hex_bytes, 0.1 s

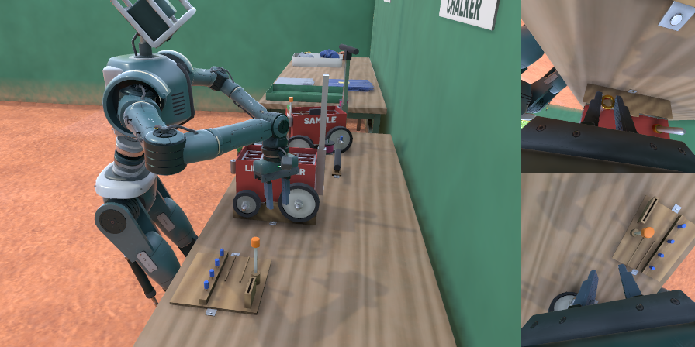R 47 517 1050, 6 100 -6, -87 2 -50, 38. L 18 645 1610, -12 70 -70, 98 -1 -18, 22. Base. Camera 1459, 0 38 92, 100 0 0

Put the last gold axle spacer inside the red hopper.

800800800800800800A807F47FB803800800800FFF800800800
